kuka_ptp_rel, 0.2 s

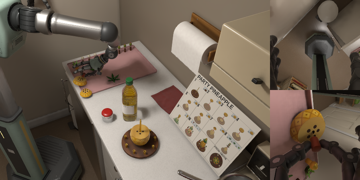R joints 66 77 -107 98 -58 39 -24, 284 -330 66, -34 69 -64, -49 46 75, 12, tips 0 -15 143, 23 78 145, 0 14 147, -23 78 145. L joints 123 19 -124 92 -66 30 -110, 570 124 308, 0 0 -100, 0 -100 0, 126, tips 0 76 145, 23 -74 147, 0 -74 147, -23 -74 147. Torso joints 921. Base. Camera -814 -1051 1113, 69 24 -68, 33 -94 0

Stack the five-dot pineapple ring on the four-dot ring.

R: PTP_REL {A1 0.31, A2 1.53, A3 0.53, A4 2.95, A5 0.84, A6 -3.24, A7 1.46}
R: GRIP(0.3)
R: SET_thumb({thumb_x 0.0, thumb_y -1.1, thumb_z 1.1})
R: SET_middle({middle_x 0.0, middle_y -1.0, middle_z -0.6})
L: PTP_REL {A1 -0.06, A2 -0.08, A3 -0.04, A4 -0.17, A5 0.01, A6 0.05, A7 -0.09}
